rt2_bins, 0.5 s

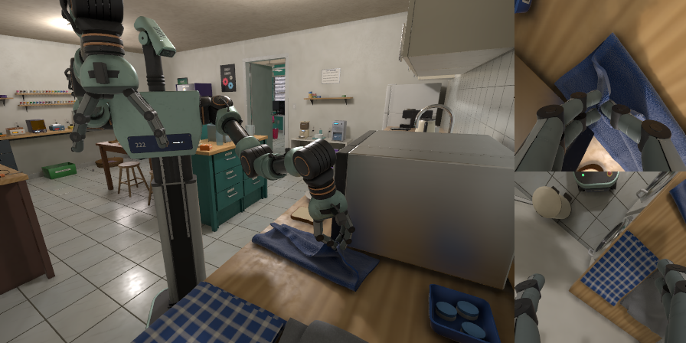R 623 13 1274, 0 0 -100, 0 100 0, 126, tips 0 -75 146, 12 74 147, -12 74 147. L 636 469 993, -3 32 -95, -11 -94 -32, 0, tips 0 10 146, 12 -6 148, -12 -6 147. Camera 1132 167 1347, -94 19 -29, 21 98 -3

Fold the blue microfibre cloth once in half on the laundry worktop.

0 128 128 128 128 128 128 0 128 128 128 128 128 128 128 128 128 124 163 114 157 151 75 255 128 128 128 128 128 128 128 128 128
